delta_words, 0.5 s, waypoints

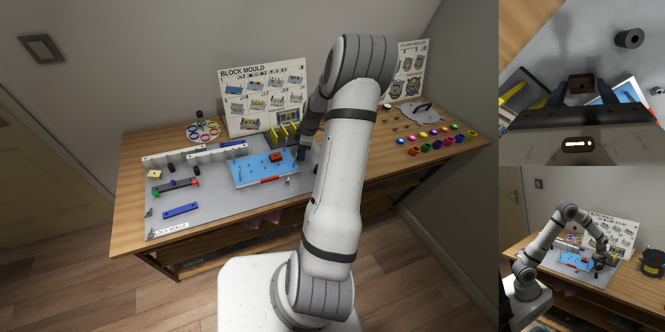R 228 643 602, 0 100 -1, -25 -1 -97, 60. Base. Camera 678, 0 77 63, 100 0 0

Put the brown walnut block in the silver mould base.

R right 0 close 19 B500500500
